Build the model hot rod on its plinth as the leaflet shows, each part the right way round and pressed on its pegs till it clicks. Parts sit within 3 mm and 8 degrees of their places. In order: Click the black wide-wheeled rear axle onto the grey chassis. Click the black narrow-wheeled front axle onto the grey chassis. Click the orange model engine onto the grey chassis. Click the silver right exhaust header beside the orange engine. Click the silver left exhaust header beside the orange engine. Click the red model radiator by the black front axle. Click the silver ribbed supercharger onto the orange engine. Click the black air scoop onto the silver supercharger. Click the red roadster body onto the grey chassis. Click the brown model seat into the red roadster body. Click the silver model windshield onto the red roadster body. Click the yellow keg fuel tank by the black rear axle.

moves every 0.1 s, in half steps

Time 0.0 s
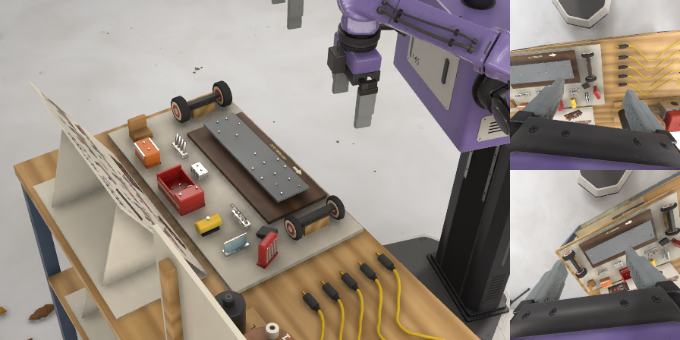C542 R520705592500600500527500404094e549661670 L546707516500600500528500404094e614662468

hold
B504500506
B513500521
B525501540
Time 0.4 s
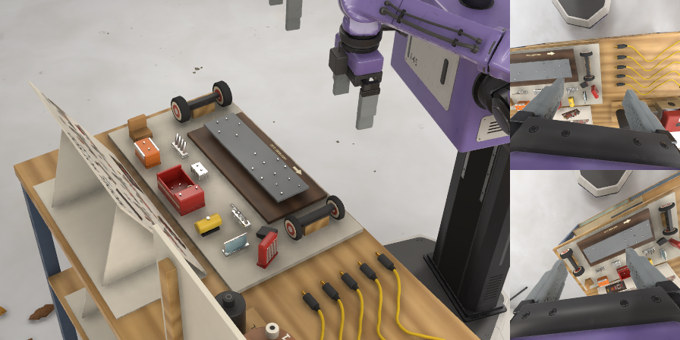C542 R518705589500600499530499405094e545661668 L546707513500600500531500405094e614662468

R494502494 L494502494 B532501552
L494504492 B532501551
B523501537
B511500519
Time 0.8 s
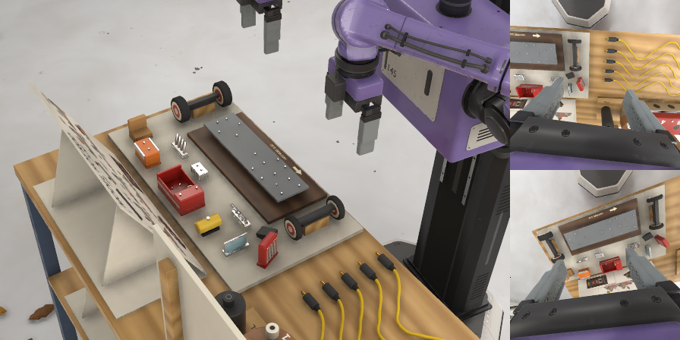C542 R506706569501600500542500409094e524661653 L543708498500600500542500409094e619662463

R510496508 L510494508
R508496510
hold
hold
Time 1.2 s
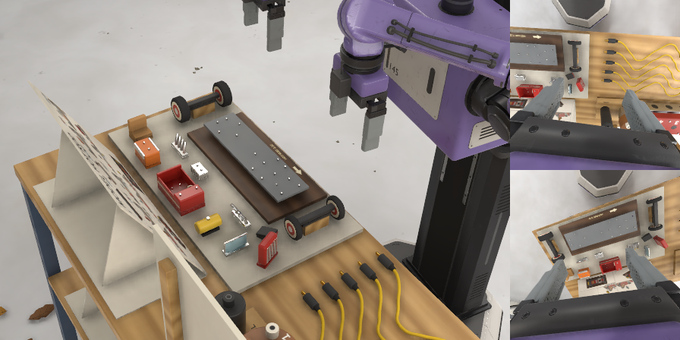C542 R507705571500600500542500409094e523661652 L545707500500600500542500409094e620662463

hold
L500500500
hold
hold
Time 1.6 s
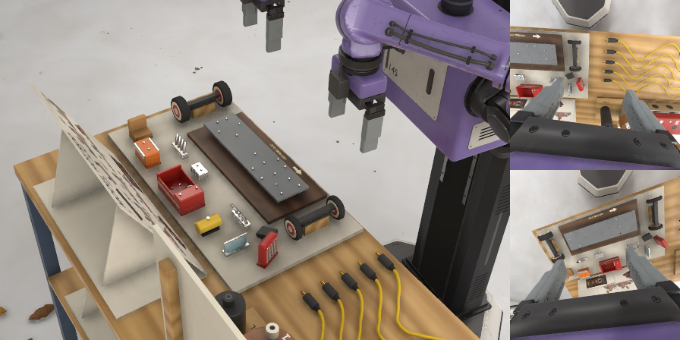C542 R507705571500600500542500409094e523661652 L544707499500600500542500409094e619662463

hold
hold
hold
hold
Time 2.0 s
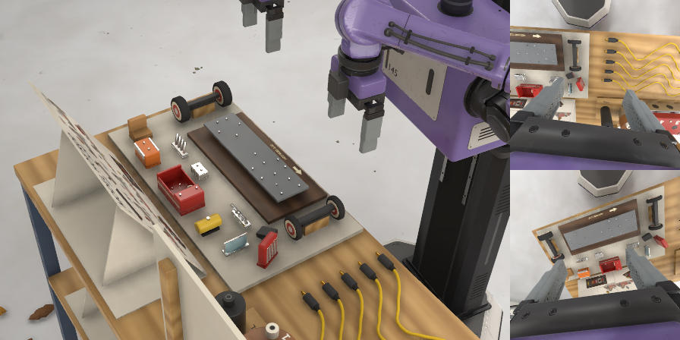C542 R507705571500600500542500409094e523661652 L544707499500600500542500409094e619662463

hold
R486524518500522500500 L498516506e490512492
R471548535500548500500 L494534510500498500500e482522484
R457574553500580500500 L490564518e471530477
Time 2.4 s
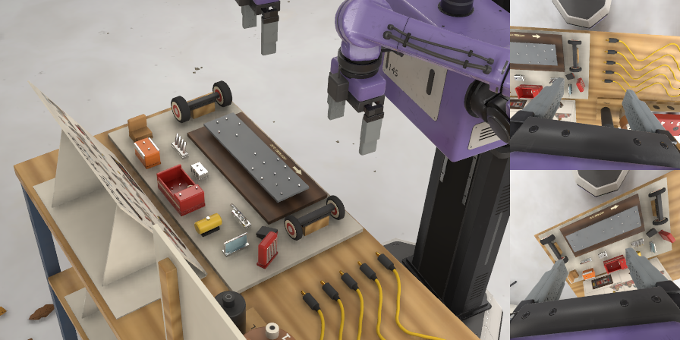C542 R505709573500600500530500405094e523662654 L544710500500600500543500410094e618663462

R451584561500604500487 L483588526500494500479e464530479
R450588563500618500500 L481606532500494500500
R453584561500624500475 L481616536500492500460
R457580557500626500500 L481618536500492500472
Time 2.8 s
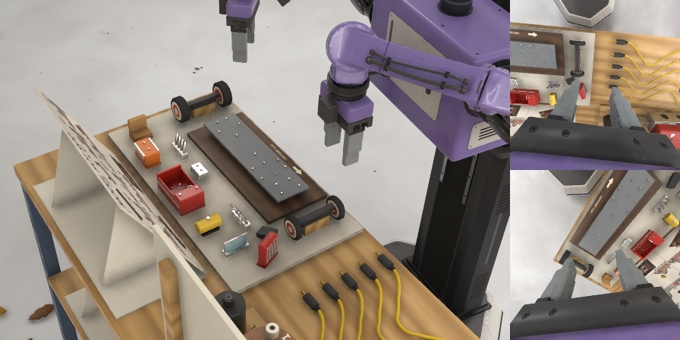C542 R497721582500600500472500404064e521669662 L541725504500600499546499411045e613668460

R457576555500628502484 L481618536500492500485
R459572553500628500500 L479620536502492502500
R461570551500628500486 L479620536502490502500
R461570549500628500500 L481620536502490502500
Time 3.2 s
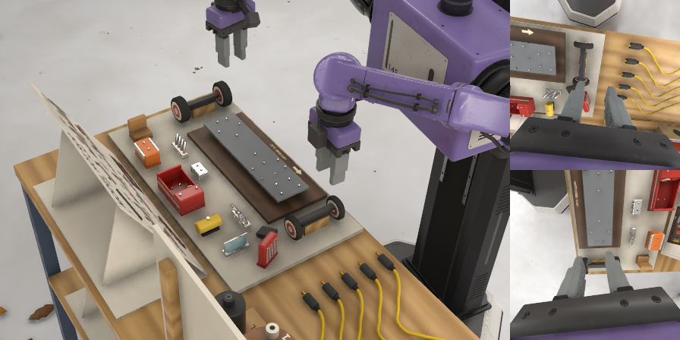C542 R491732590501600500419500442034e520675668 L538743510500600500550500413034e604672459

R461570549500628502500 L481618536500492500500
R461570551500628500500 L483614534500492500500
R459572551500628500500 L483606532
R457574553500628500500 L485586526
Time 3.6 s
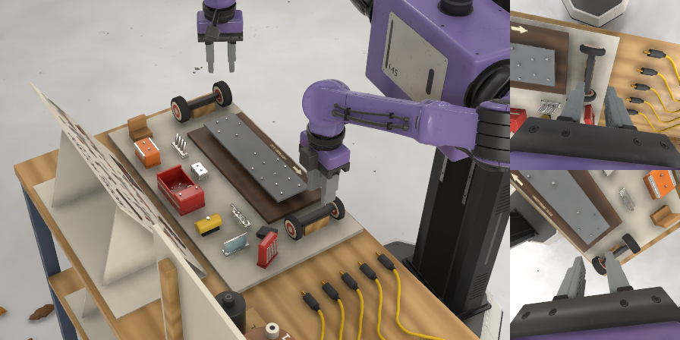C542 R485743598500600499400500504034e520682673 L535760515501600499553499415034e594676460

R457578555502628500500 L490564520502498502500
R453584561502628500500 L494540512502498502500
R450588565500624500500
R452584563500608502500
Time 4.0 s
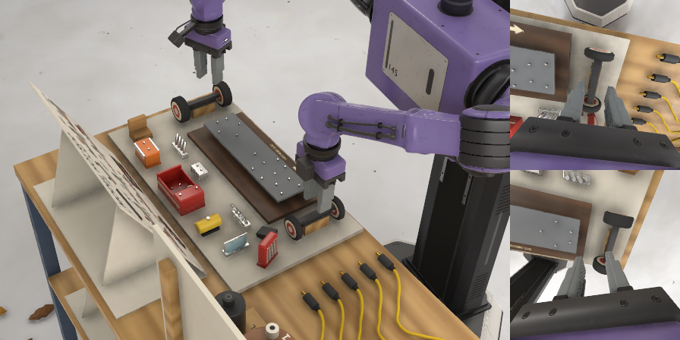C542 R478755606501600500423501564034e521689677 L534766517500600500554500416034e589679461

R459574555500586502500
R471552537502554502500
hold
R494512508502512500500 L500500498
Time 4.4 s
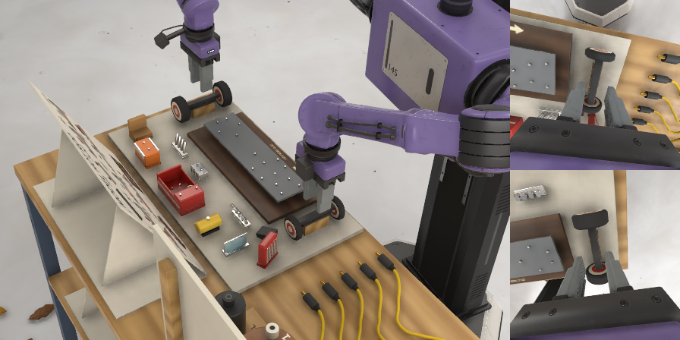C542 R473764612500600500445500584034e521694680 L534766517500600500554500416034e589680461

hold
hold
hold
R500514500
R498528500
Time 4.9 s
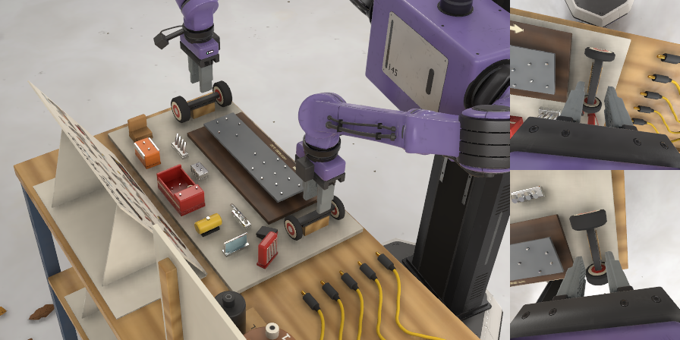C542 R473764612500600500446500584034e521694679 L534766517500600500554500416034e589680461

R498544500
R498552500
R500554500
R500548498
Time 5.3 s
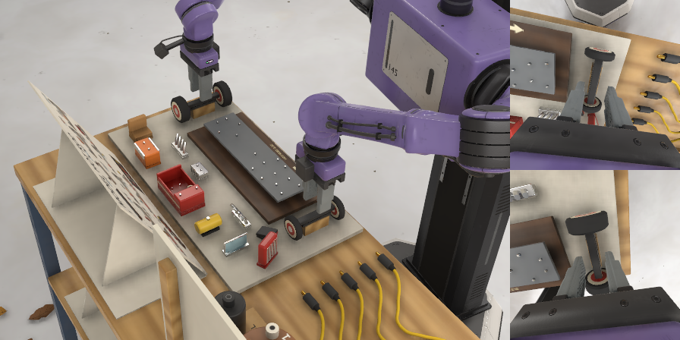C542 R473771613501600501446500584034e519695679 L534766517500600500554500416034e589680461

R500532498
hold
R500506500
hold
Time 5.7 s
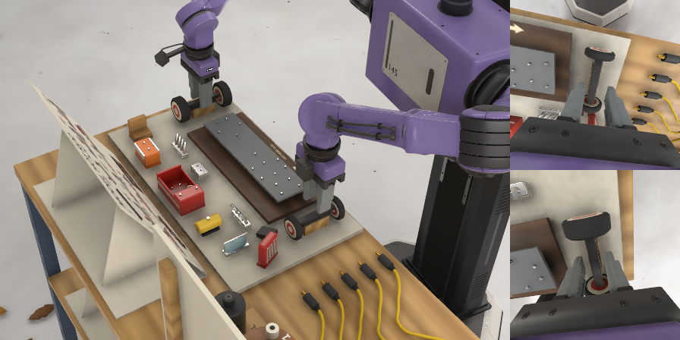C542 R473775612500600501446500584034e519696678 L534766516500600500554500416034e589680461

hold
R502500500498500500466
hold
hold
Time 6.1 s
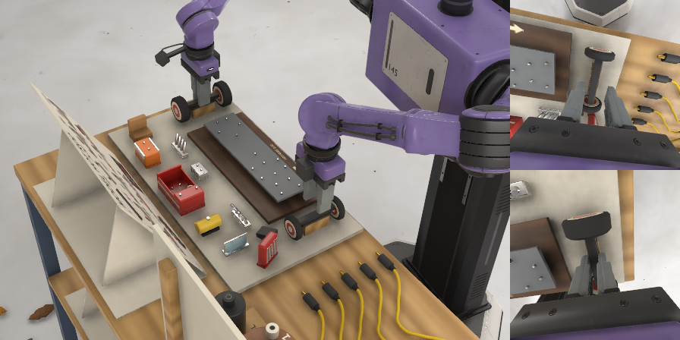C542 R473775612500600500446500584013e519696678 L534766516500600500554500416034e589680461

R500500500
R500488500
R502466498
R510442484
R527424459
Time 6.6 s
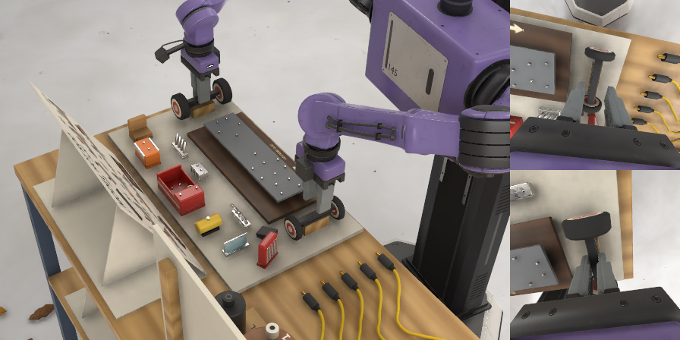C542 R473772612500600499446501584013e520696679 L534766517500600500554500416034e589680461

R546428427
R564448402
R573476386
R577500382
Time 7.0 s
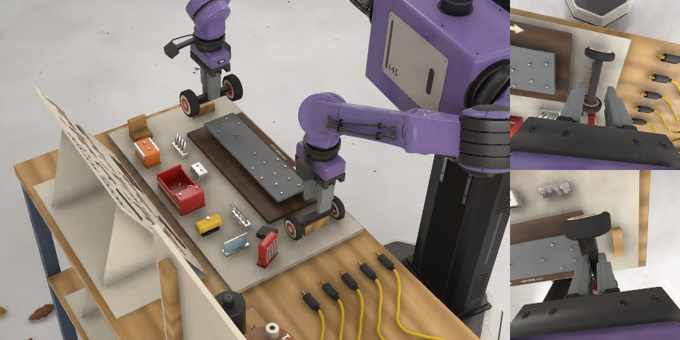C542 R481763600500600500446500584013e517690673 L534766517500600500554500416034e589680461

R566520398
R550532427
R531534457
R517526478
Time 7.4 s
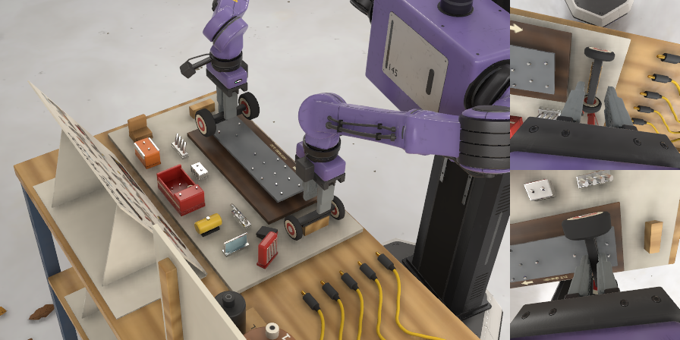C542 R489766587500600500446500584013e511687664 L534766516500600500554500416034e589680461

R506514492
hold
hold
hold
R498508500 L498518500
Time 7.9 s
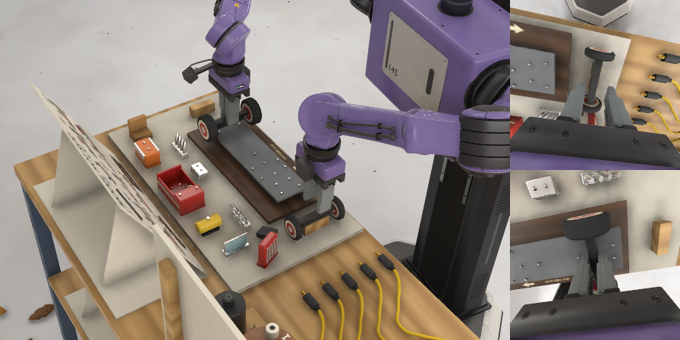C542 R490768586500600500446500584013e511688663 L534766516500600500554500416034e589680461

R498516500 L498536502
R498524500 L498552502
R498526500 L498554500
R500526500 L500540500
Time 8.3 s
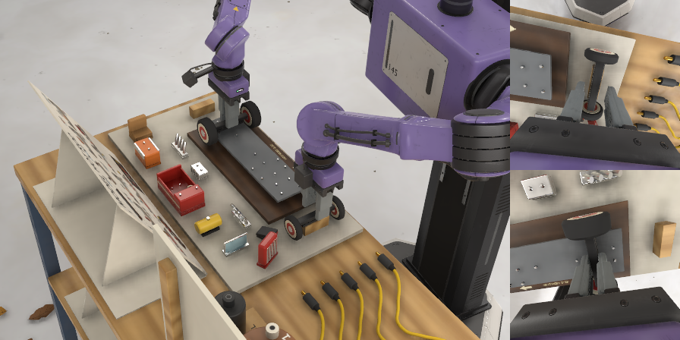C542 R490771586500600500446500584013e510688663 L534772517500600500554500416034e586682461

R500524500 L500524500
R502522500
R500524500 L500504500
R500524500500500500500
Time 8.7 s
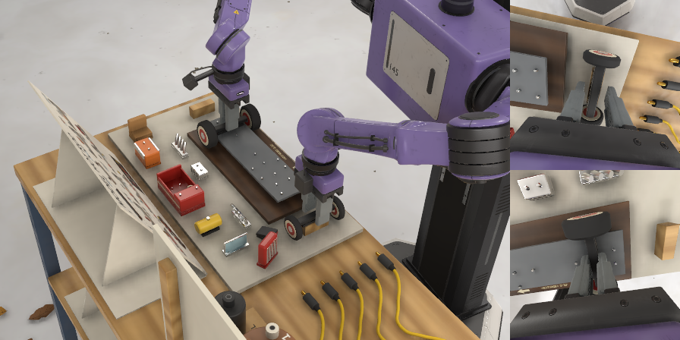C542 R490773586500600500447500584013e509689662 L534775517500600500554500416034e585683461

hold
hold
hold
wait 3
L494502498
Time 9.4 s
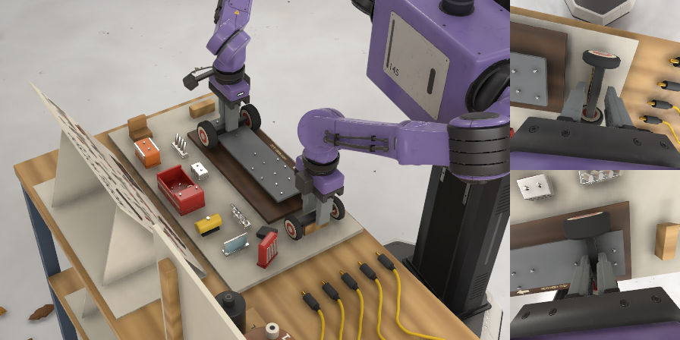C542 R490773586499600500447500585013e509689662 L534775517500600500554500416034e585683461

L492502498
hold
hold
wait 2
R500510500
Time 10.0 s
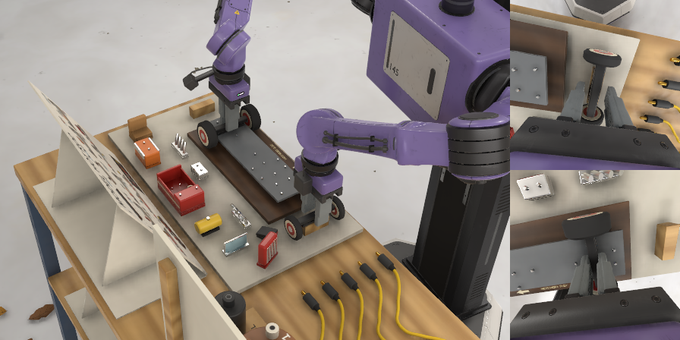C542 R490773586499600500447500585013e509689662 L534775517500600500554500416034e585684461

R502500500
R502498500
hold
hold
hold
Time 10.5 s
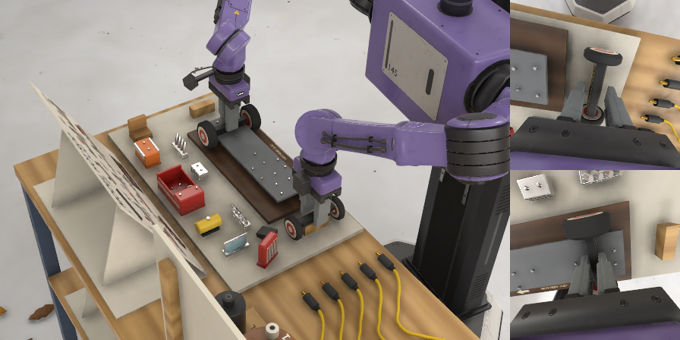C542 R490773586499600500447500585013e510689662 L533775516500600500554500416034e585684461

hold
hold
R502498500500500498510 L502500500500500500466
R502498500500500498508
hold
